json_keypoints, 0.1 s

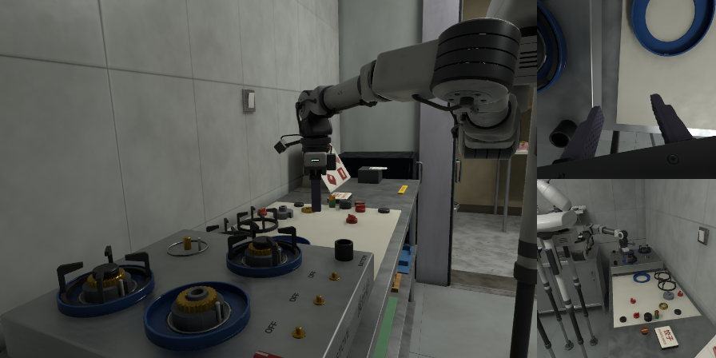R 584 123 172, 1 1 -100, 29 -96 -1, 58. Base. Camera 334 866 372, 44 -88 -18, -90 -44 -5
{"arm": {"points": [583.6, 121.2, 291.8, 573.0, 159.7, 172.1, 595.9, 85.4, 171.4]}, "base": [0.0, 0.0, 0.000]}

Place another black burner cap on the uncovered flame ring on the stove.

{"arm": {"points": [576.0, 68.6, 280.8, 565.5, 106.6, 160.9, 588.0, 32.1, 160.6]}, "base": [0.0, -0.1, 0.000]}
